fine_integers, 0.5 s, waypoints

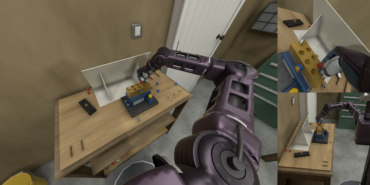R 479 -293 174, -2 0 -100, 95 33 -2, 4, tips 13 26 105, 13 49 106, 5 37 56, -8 35 49, -18 34 45. Base. Head -32 47. Camera 118 -45 541, 58 -36 -73, -53 -85 0
47862,-29338,17388,-18144,-25426,138,447,1270,2605,10455,1312,4941,10572,545,3684,5623,-821,3529,4919,-1830,3368,4467,0,0,0,-5583,8195

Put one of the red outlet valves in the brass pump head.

47796,-29401,17346,-18131,-25416,160,642,1274,2392,10460,1310,5153,10573,536,3678,5683,-828,3495,4944,-1811,3369,4458,2,1,0,-5585,8194
